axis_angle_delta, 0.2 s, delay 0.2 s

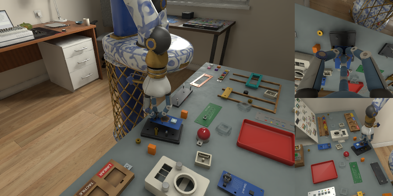R 333 -220 81, -1 0 -100, -4 100 0, 11, tips 0 -13 147, 12 7 147, -13 7 147. Base. Camera 709 -555 480, -65 52 -56, 63 78 -2

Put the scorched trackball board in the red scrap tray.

position: 7.2 6.4 0.2; rotation: -0.03 0.02 -1.00 3.3; gripper: 0.0; thumb: 0.0 0.5 -0.2; index: -0.4 -0.2 -0.2; middle: 0.5 -0.3 -0.3
base: 0.0 0.0 0.0
